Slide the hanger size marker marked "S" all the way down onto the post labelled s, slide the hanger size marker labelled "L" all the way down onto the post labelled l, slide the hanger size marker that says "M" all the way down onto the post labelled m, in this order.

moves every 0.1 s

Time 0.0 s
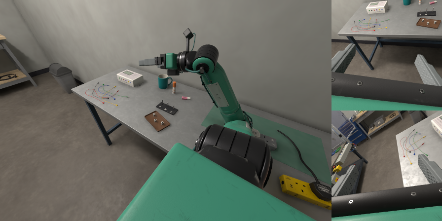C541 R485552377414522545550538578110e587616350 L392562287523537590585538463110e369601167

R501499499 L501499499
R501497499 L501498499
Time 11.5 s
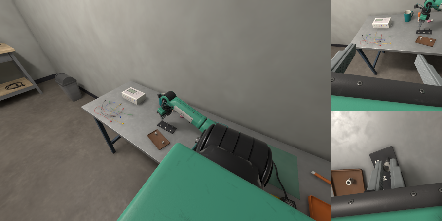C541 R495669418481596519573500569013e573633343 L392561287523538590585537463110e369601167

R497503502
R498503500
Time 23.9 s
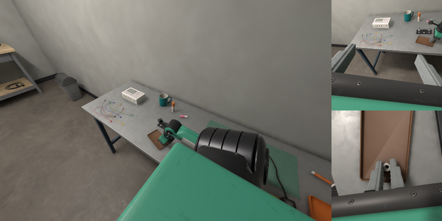C541 R495683374471593524564500577013e589642311 L392562287523537590585537463110e369601167

hold
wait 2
R500491500
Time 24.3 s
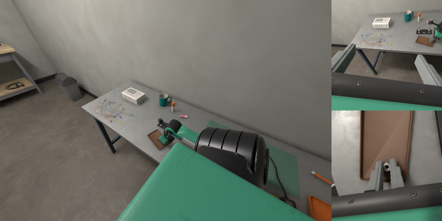C541 R495683374471593524564500577013e589642311 L392562287523537590585537463110e369601167

R501482501
R502473505500501500500
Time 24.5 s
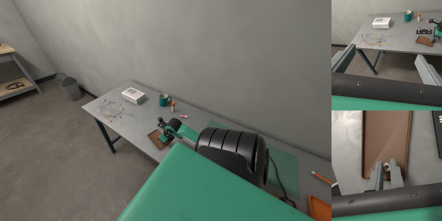C541 R496679375471593524564500577013e589641312 L392562287523537590585537463110e369601167

R504469512500502500500
R509475526499504500500
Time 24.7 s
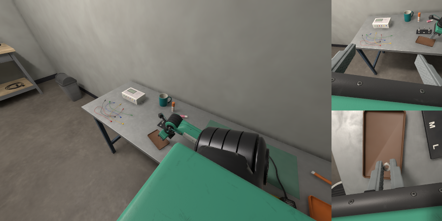C541 R496672377471593525565500576013e590640315 L392562287523537590585537463110e369601168

R512484538500507500500
R513493543500508500500
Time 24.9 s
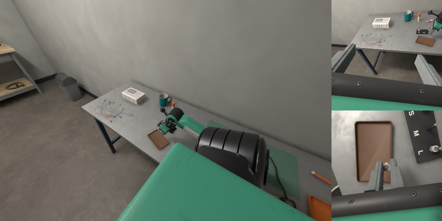C541 R499668386473593526569500573013e589638320 L392562287523537590585537463110e369601167

R514499544500508500500e491498516
R514500542501506500500e491498515
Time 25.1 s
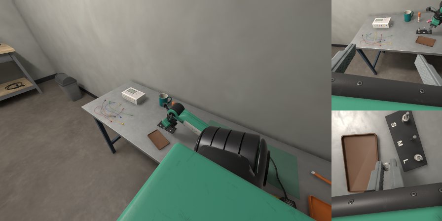C541 R502668396474593527573501568013e587638323 L392562287523538590585537463110e369601167

R513500538501504500500e493496516
R510500529501503500500
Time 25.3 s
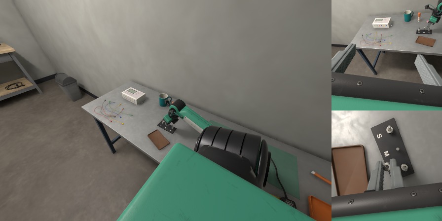C541 R505669405475593528575500566013e585637327 L392562287523538590585537463110e369601167

R506500518
R503499508
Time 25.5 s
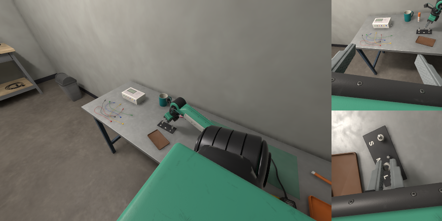C541 R506669409476593528576500565013e585636329 L392562287523538590585537463110e369601167

hold
hold
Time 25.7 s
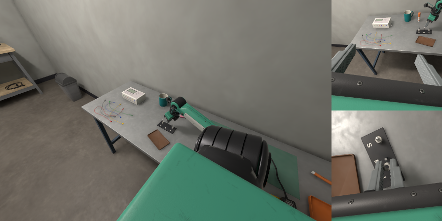C541 R506669410476593529576500565013e585636329 L392562287523538590585537463110e369601167

hold
R501499499
hold
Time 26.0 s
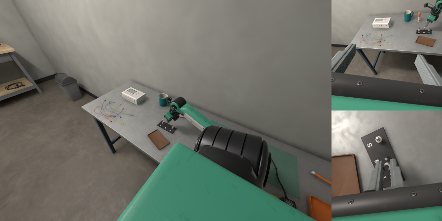C541 R506669410476593529576500565013e585636329 L392562287523538590585537463110e369601167

R499499501
R495500503
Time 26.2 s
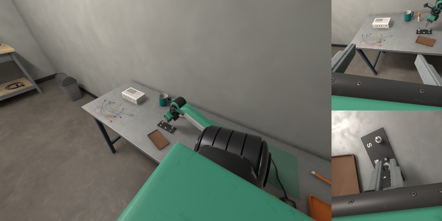C541 R506669410475593529576500565013e584636330 L392561287523538590585537463110e369601167

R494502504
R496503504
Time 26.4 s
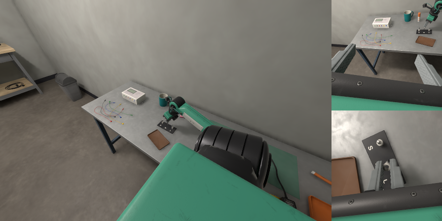C541 R505670411476593529576500565013e583636331 L392562287523538590585537463110e369601167

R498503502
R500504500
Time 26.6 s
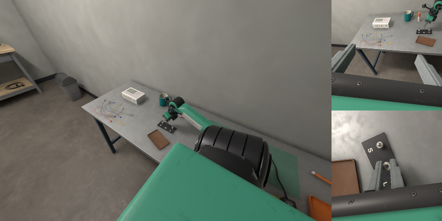C541 R504671412476593529576500565013e583636331 L392562287523538590585537463110e369601167

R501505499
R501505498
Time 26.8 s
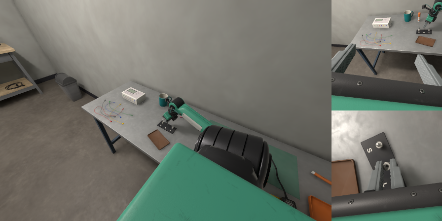C541 R504672412476593529576500565013e582636331 L392561287523537590585537463110e369601167

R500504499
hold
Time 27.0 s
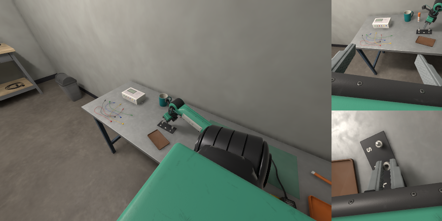C541 R504673412476593529576500565013e582637331 L392561287523537590585537463110e369601167

hold
hold
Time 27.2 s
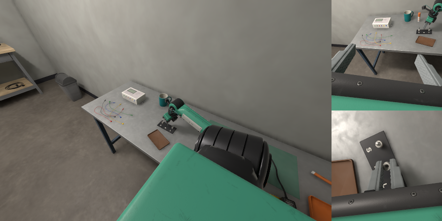C541 R504673412476593528576500565013e582637331 L392562287523537590585537463110e369601167

R500504499
R501511499
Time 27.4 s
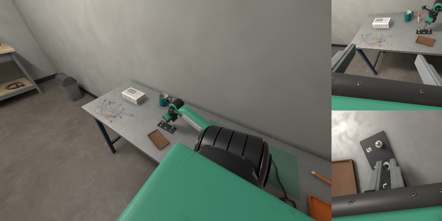C541 R504674412476593529576500565013e582637330 L392562287523537590585537463110e369601167

R501516498
R501516499
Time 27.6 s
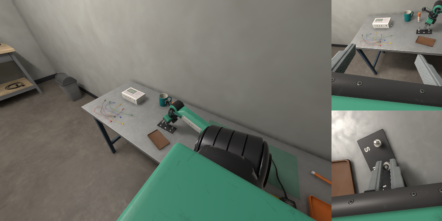C541 R504678412475593529576500565013e582638329 L392562287523538590585537463110e369601167

R501512499
R500507499e496505497
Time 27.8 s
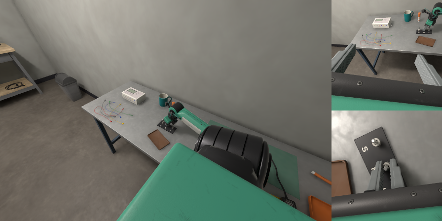C541 R504681412475593529576500565013e582638329 L392562287523538590585537463110e369601167

R500503498
hold
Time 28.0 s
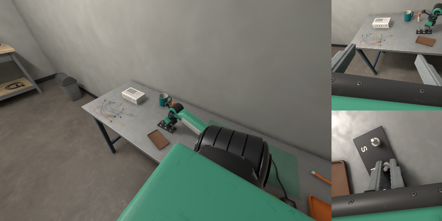C541 R504682412475593529576500565013e581639328 L392561287523538590585537463110e369601167

R501499499
hold
R501499499500500500516
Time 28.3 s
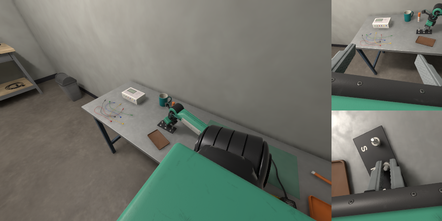C541 R504682412475593529576500565013e581639328 L392561287523537590585537463110e369601167

hold
hold
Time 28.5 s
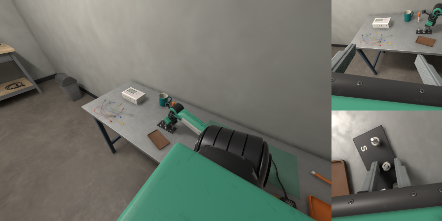C541 R504682412476593529576500565029e581639328 L392561287523537590585537463110e369601167

R500499499
R500498499
R500491499
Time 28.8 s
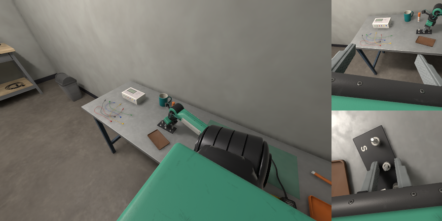C541 R504682412476593529576500565029e581639328 L392561287523538590585537463110e369601167

R501483499
R502473498
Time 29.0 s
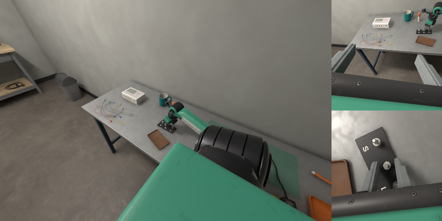C541 R504678412475593529576500565029e582638329 L392561287523538590585537463110e369601167

R503464495
R509461489e510491502
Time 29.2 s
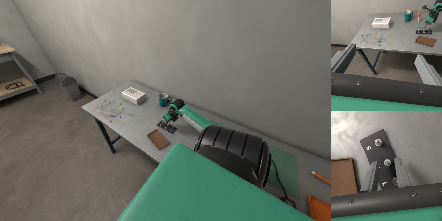C541 R505671411475593529576500565029e584636330 L392561287523538590585537463110e369601167

R515463482e514493494
R519469477e517495489
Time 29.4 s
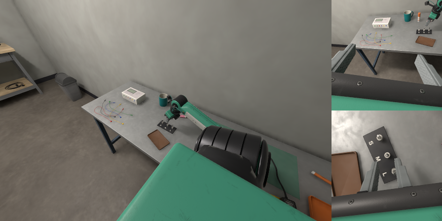C541 R508663407475592529576500565029e587635328 L392562287523537590585537463110e369601167

R521476476e517496485
R517484480
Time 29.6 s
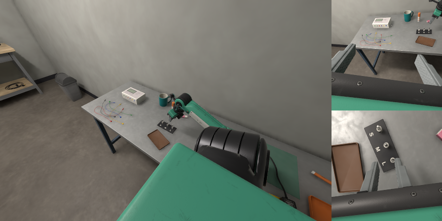C541 R513657402475592529576500565029e591634325 L392561287523537590585537463110e369601167

R511489486
R506495492
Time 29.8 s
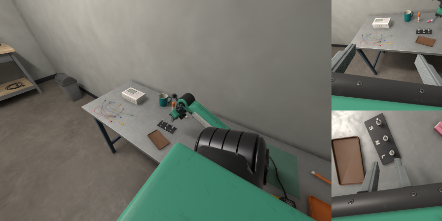C541 R515655400475592529576500565029e593633323 L392561287523537590585537463110e369601167

R502498497
hold
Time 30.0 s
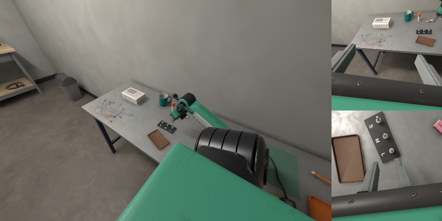C541 R516655398476593529576500565029e594633322 L392562287523537590585537463110e369601167

hold
hold
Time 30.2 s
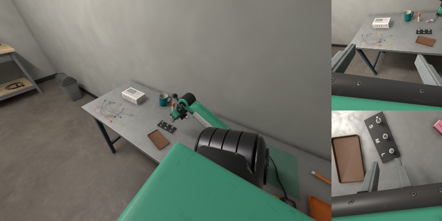C541 R516655399476593529576500565029e594633322 L392562287523538590585537463110e369601167

hold
hold
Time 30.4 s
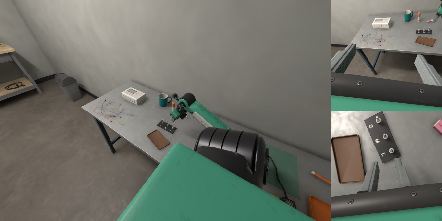C541 R516655399476593529576500565029e594633322 L392562287523537590585537463110e369601167

hold
hold
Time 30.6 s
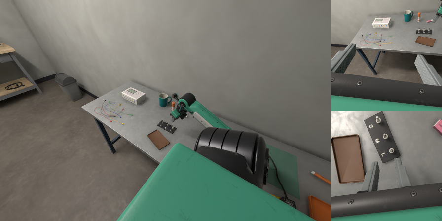C541 R516655399476593529576500565029e594633322 L392562287523538590585537463110e369601167

hold
hold
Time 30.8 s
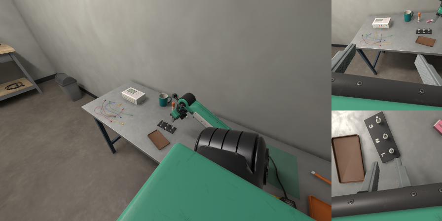C541 R516655399476593529576500565029e594633322 L392562287523538590585537463110e369601167

done
